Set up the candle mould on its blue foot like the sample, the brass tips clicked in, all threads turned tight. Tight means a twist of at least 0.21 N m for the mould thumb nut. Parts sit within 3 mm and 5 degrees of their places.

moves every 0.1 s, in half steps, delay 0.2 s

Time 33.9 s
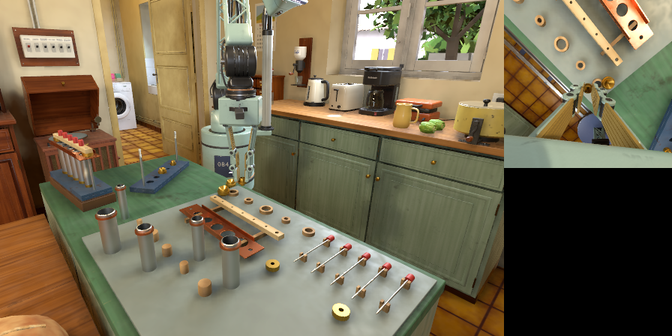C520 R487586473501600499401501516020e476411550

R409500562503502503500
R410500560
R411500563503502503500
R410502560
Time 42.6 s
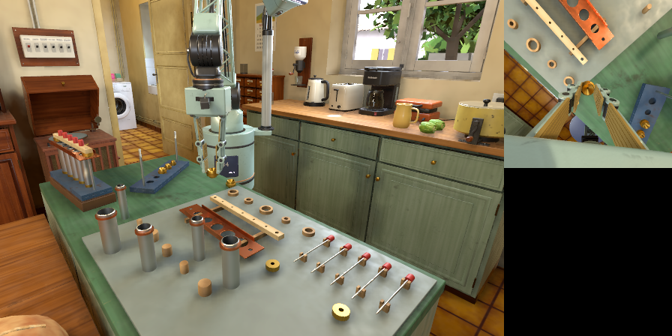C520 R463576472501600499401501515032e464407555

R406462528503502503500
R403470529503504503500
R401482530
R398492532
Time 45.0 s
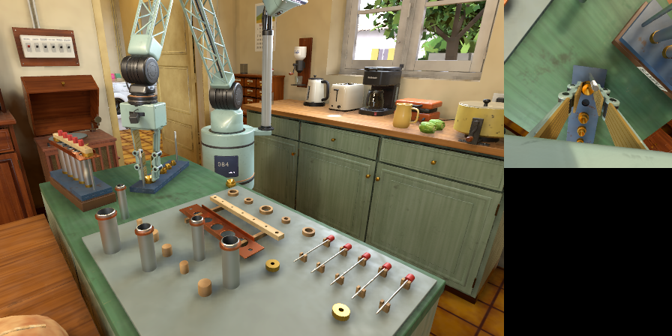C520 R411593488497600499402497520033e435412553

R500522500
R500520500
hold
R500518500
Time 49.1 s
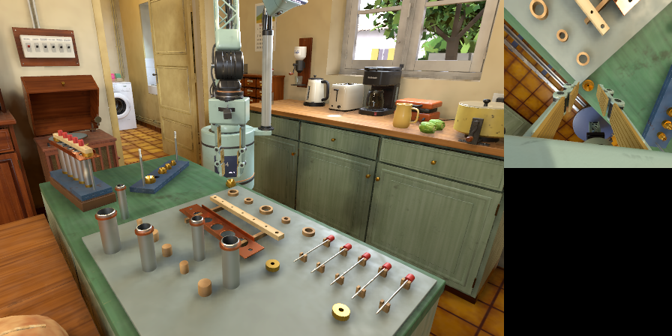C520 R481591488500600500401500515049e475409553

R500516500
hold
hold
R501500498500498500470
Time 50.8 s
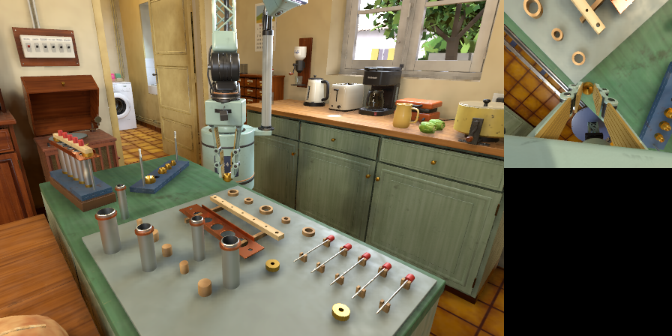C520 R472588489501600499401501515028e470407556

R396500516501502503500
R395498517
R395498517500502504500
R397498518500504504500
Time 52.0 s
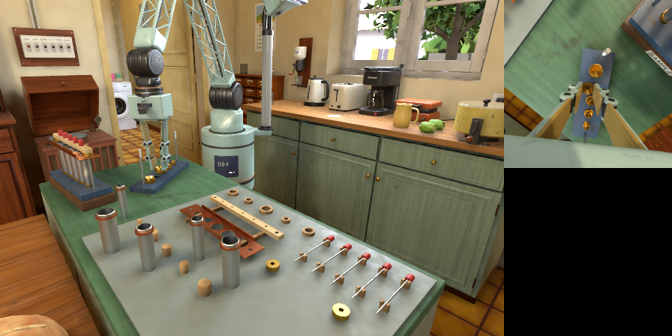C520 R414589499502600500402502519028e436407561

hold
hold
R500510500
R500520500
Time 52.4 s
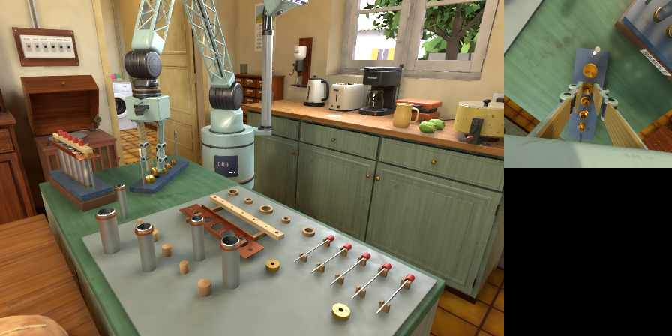C520 R413589499500600500402500519028e436407561

R500524500
R500520500
R500524500
R500528500
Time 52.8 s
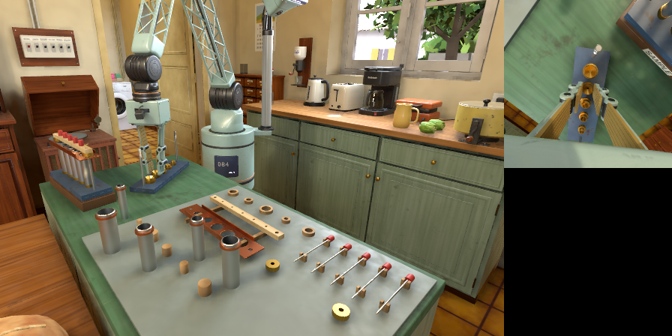C520 R413592499500600500402500519028e435408559

R500524500
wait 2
R500508500
R500498500
R500496500
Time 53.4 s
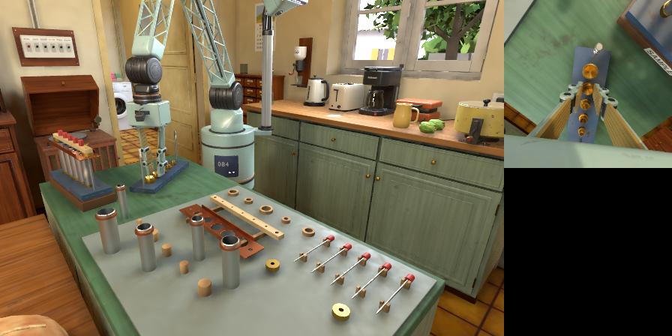C520 R413594499500600500402500520028e434409558

hold
hold
R500498500
R500500500500498500513
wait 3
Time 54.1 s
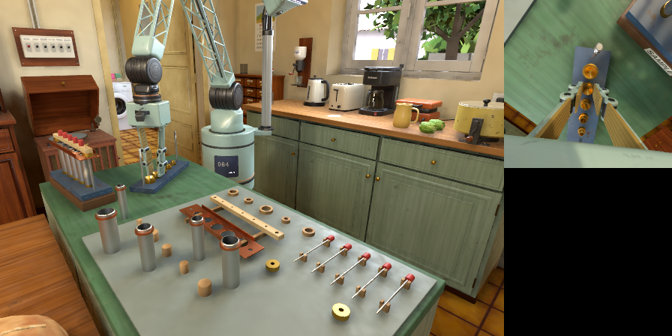C520 R413594499500600500402500519034e435409558

hold
hold
R500484500
R500464494500500500524
R497450464
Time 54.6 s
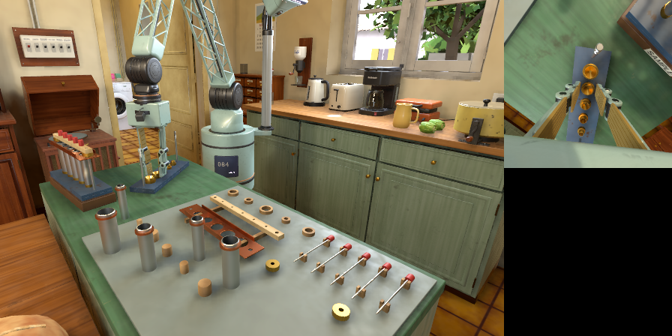C520 R413593499500600500402500519041e435409558

R495454429
R493466402
R495474392
R493480387
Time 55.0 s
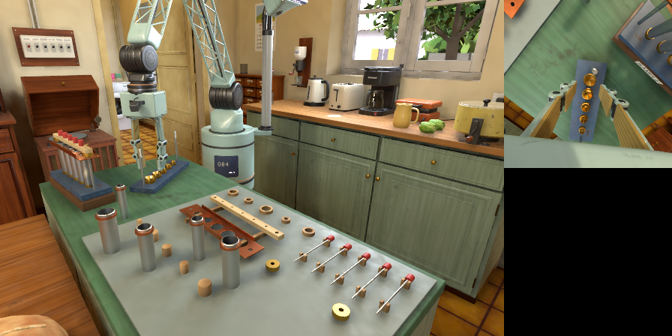C520 R412583486500600500402500519065e437408558

R493482387
R493482387497498501500
R493482387
R495482387
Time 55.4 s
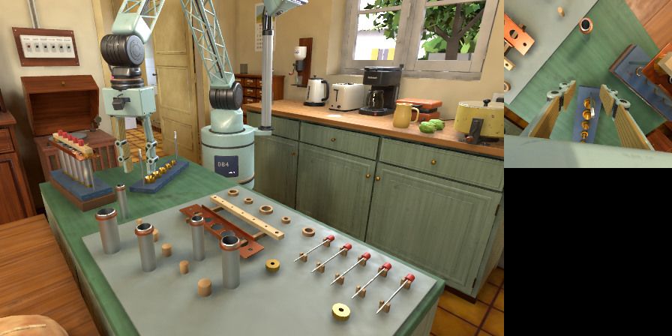C520 R410578463500600502402500519065e436416546

R497482386496498500500
R500484385
R499484387
R502484386
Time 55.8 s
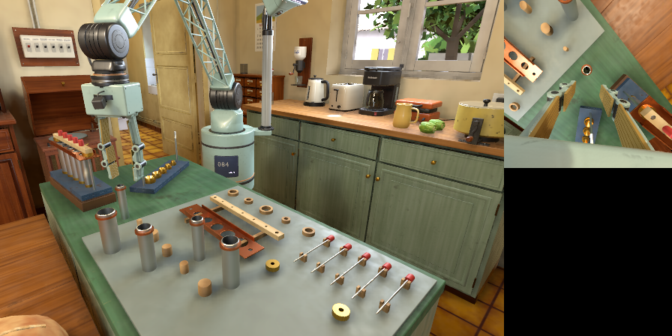C520 R410574439500600502402500518065e436427534

R504484385496498500500
R509488385
R512488386496498500500
R526490390496498500500
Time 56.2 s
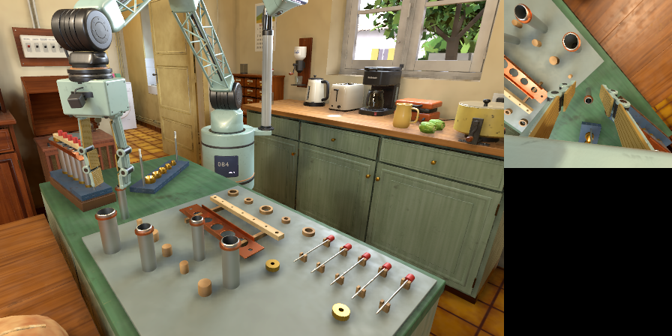C520 R410570416500600502401500517065e436441520

R536496398
R538514423496498500500
R533526451
R520522478496498500500
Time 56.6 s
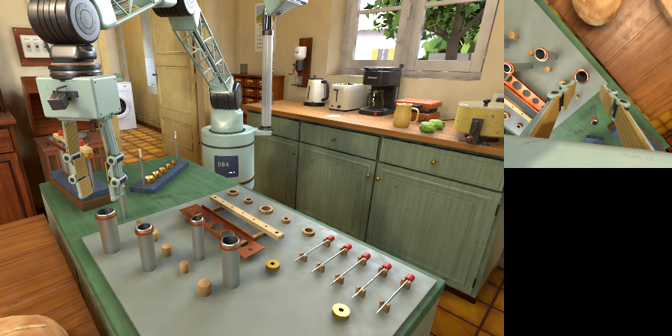C520 R417569396500600502401500515065e439458507

R508508492
hold
hold
R500516500498500499500
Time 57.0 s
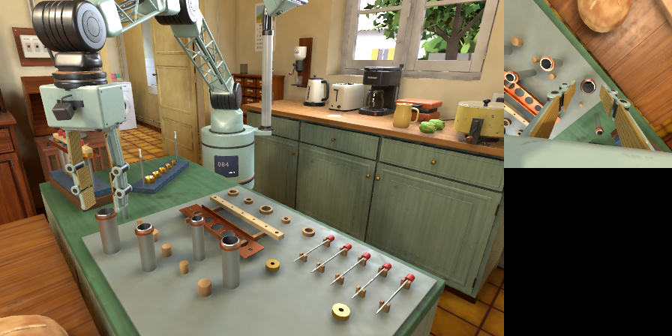C520 R419572393500600501401500515065e440460505

R499530497
R499536497
R501530498
R502516501
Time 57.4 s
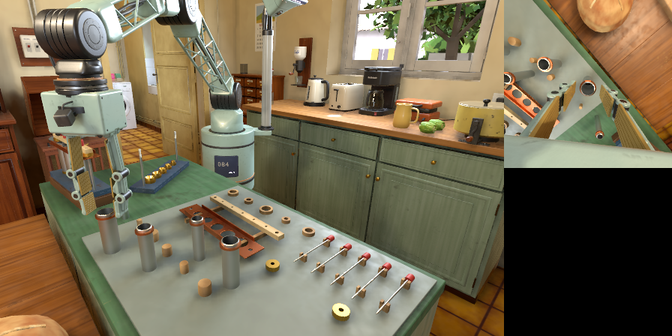C520 R419577392500600500401500515065e440461504

R500506500
hold
R500500500500500500470
R500502500
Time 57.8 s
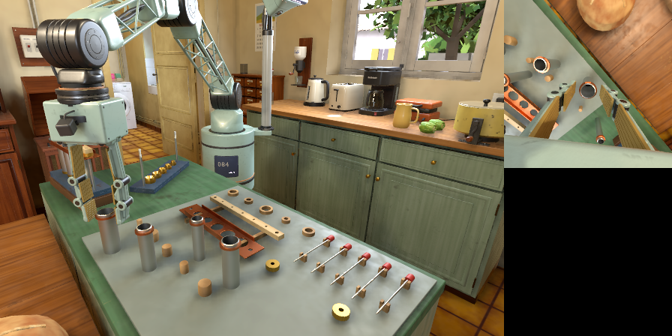C520 R419578392500600500401500515065e440462504

hold
hold
hold
hold
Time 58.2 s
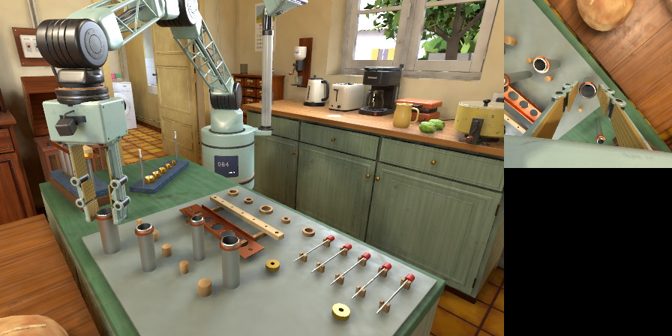C520 R419579392500600500401500515045e440462504

hold
hold
R500470500
R500440504
R499414523
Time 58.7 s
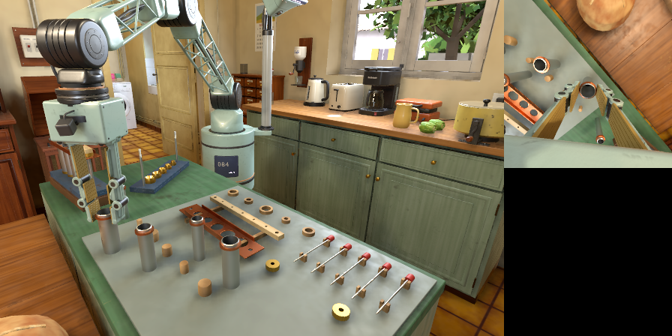C520 R419577392500600500401500515044e440461504

R495412543
R493410564500502500500
R494414573
R493418579
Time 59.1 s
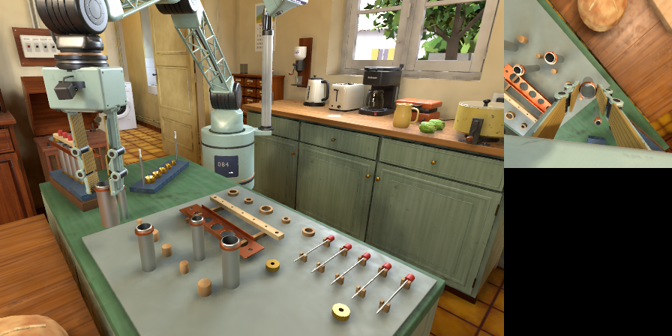C520 R418559400500600499401500515044e441447514

R492420581
R492424583
R493430586504502500500
R490434591
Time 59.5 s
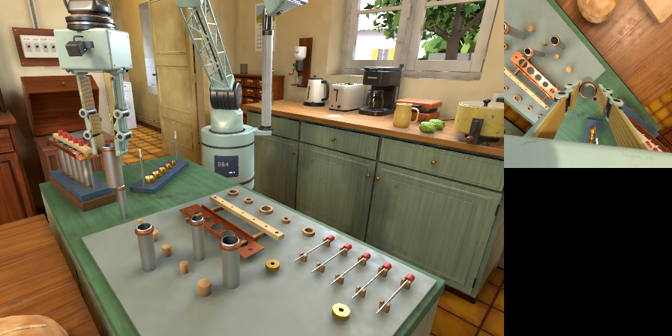C520 R417543418500600498401500515044e442428531

R491438596
R492446598505502498500
R491454600
R490464604
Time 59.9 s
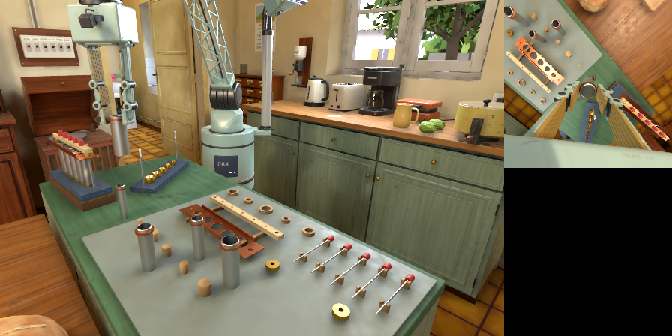C520 R415530438500600498401500517044e443413549

R490470608504502500500
R489482610
R487492609
R490508608
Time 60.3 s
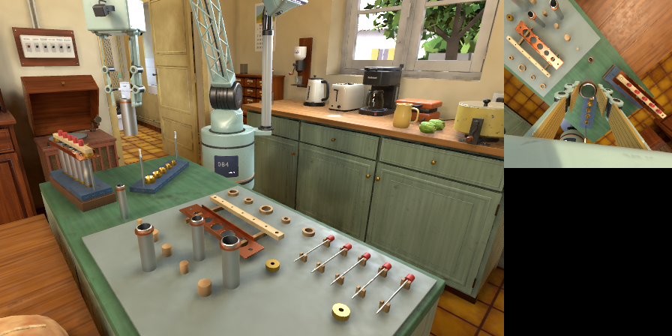C520 R413524460500600498402500518044e444401569

R490520604504502500500
R491544585
R493566564
R495582537
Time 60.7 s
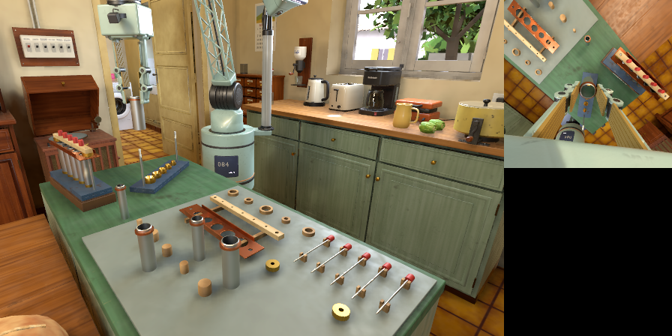C520 R411529482500600498402501519044e446394584

R497584523
R500586511
R500588506
R499588502
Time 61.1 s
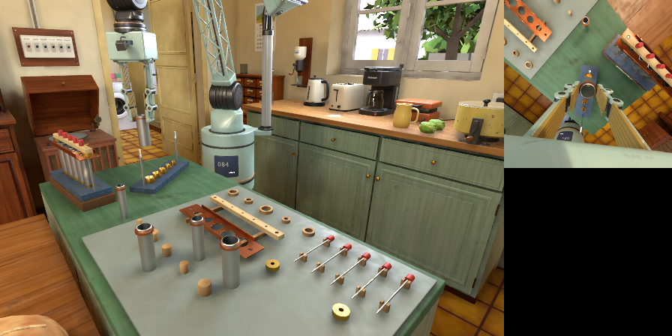C520 R410547487500600500402500519044e443396579

R500584500
R502574501
R502558501
R502532501
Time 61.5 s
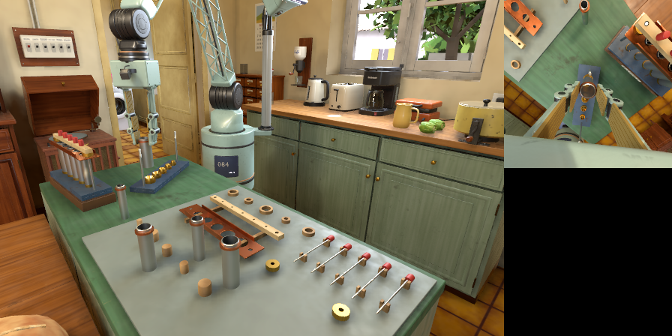C520 R410565487500600500402500519044e440401570

R500510500
hold
hold
R498506499
